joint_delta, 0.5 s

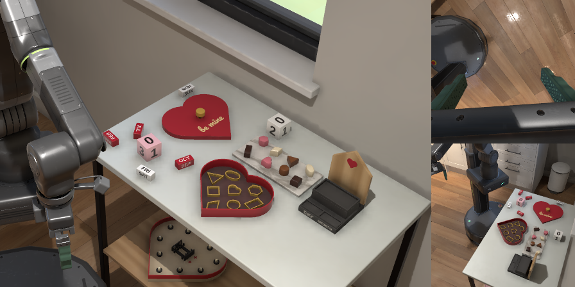R joints 72 25 89 0 66 -72, 132 -443 259, 0 0 -100, 0 -100 0, 110. Torso joints 463. Base. Camera 92 -1429 1360, 25 71 -65, 96 -29 6

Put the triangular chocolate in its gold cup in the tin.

R501500501500499499500 B491467577
